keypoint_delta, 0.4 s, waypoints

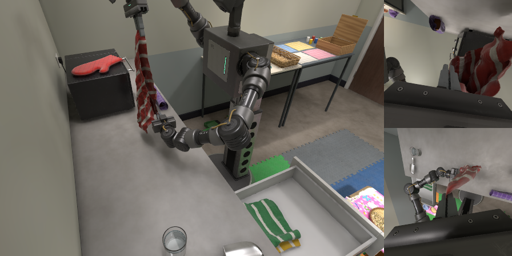R -208 283 973, 18 91 -37, -67 38 64, 2. L -171 684 961, -38 5 93, -93 0 -38, 2. Camera 1739, 0 63 78, 100 0 0

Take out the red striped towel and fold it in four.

R500500502495503502503500498 L502495497504504501496504497
